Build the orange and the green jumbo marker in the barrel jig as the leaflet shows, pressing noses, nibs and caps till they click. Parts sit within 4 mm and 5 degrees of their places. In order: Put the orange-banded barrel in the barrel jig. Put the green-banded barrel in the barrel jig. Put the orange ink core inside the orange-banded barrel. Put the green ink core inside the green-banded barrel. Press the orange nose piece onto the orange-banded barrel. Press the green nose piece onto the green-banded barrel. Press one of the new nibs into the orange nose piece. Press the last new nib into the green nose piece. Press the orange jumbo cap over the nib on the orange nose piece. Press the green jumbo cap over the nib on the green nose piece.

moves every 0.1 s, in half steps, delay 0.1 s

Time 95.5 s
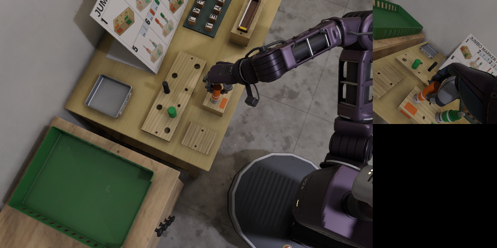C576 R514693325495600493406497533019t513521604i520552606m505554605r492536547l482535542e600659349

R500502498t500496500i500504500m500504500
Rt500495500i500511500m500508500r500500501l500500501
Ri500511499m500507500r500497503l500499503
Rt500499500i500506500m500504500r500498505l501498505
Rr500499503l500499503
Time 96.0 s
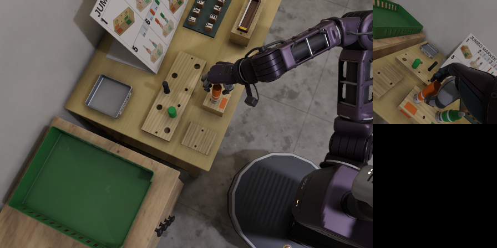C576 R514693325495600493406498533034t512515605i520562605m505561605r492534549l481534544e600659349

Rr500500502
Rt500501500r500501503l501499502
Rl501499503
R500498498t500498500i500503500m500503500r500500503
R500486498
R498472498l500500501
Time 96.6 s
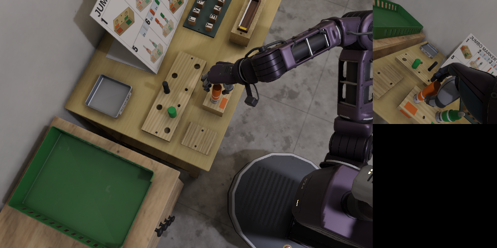C576 R514693325495600493406498533033t513517604i520562606m505562605r492534554l482533549e600659349

R493458495r500500501
R483452493t500499500
R458462487502500498500e463470469
R433482478
R414508471505500497500
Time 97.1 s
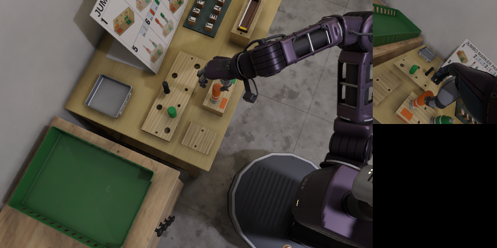C576 R511684324496600494406498533038t512514604i520565606m505564605r492534555l482533550e596655345

R407530472505500497500
R411550473506500499500
R419562474506500499500
R433576478e435518475
R448584483504500499500
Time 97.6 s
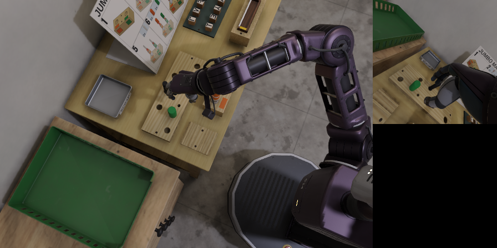C576 R488692317499600498405500533038t512514604i520565606m505565605r492534555l482533550e574654335

R469578489
R487564494
R498546498
R500534498
R500518498
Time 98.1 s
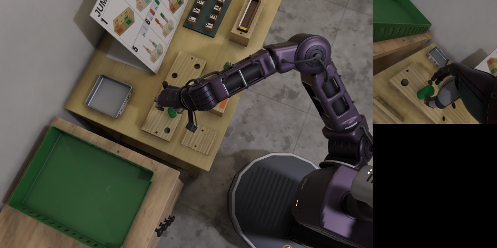C576 R481710315500600499405500533038t512514604i520565606m505565605r492534555l482533550e566659334

hold
hold
R503498496
hold
hold
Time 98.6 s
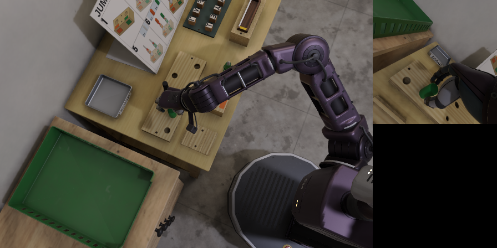C576 R481713315500600499405500533038t512514604i520565606m505565605r492534555l482533550e565660334

hold
R500502498t500505500i500494500m500496500
hold
R502502498t500505500i500494499m500496500
Rt500504500i500493499m500496500
Rt500504500i500494500m500496500
Rt500504500m500496500
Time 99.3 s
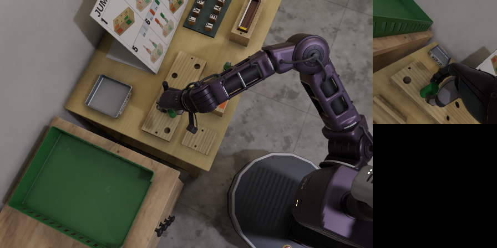C576 R481713315500600499405500533027t512519604i520558605m505560605r492534555l482533550e566660335

Rt500504500i499496500m500496500
Rt500499500i499501500m500496500
Rm500496501
Rt500502499i500499499m501500500
R500498498t501510498i500494499m500498499
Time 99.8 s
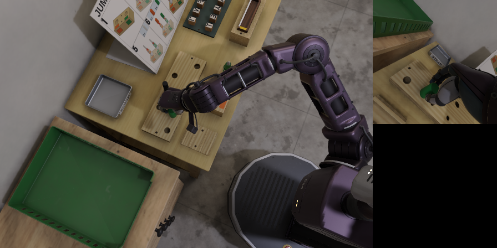C576 R481713315500600499405500533023t512520605i520556606m505555605r492534555l482533550e566660335

R500492498t501516496i499492498m500496497r500500497l500500498
R500480498t501513497l501500498
R508460501t501513497i499492498m500495498
R521436510r500500498l501500498e527474499
R537422523t502514497r499500498l500500498
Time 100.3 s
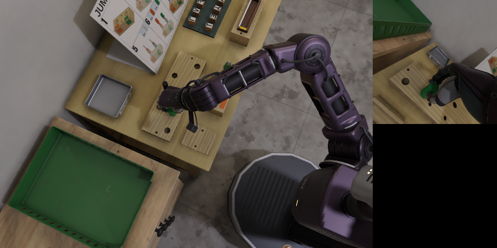C576 R481709316500600499405500533019t512522604i520554605m505554605r492534553l483533548e567659334

R549420533t502514496m500494498r499500498
R562428543r500500498l500500498
R569434546t502516495i498491497m499493497r500500498
R575440549t502517495i498490497m499492497r500501498l500501498
R576446552r500501498e573496527
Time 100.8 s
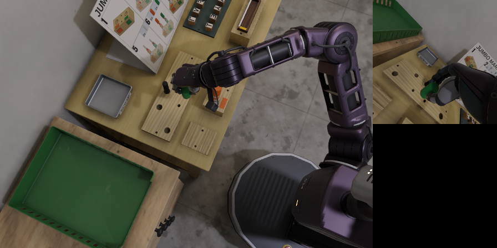C576 R495690325499600499405499533019t513523604i521554606m506555605r492534550l482533545e581655340

R580452554
R580458554r500501498l500501499
R578468552500502498500
R575476549
R558488538
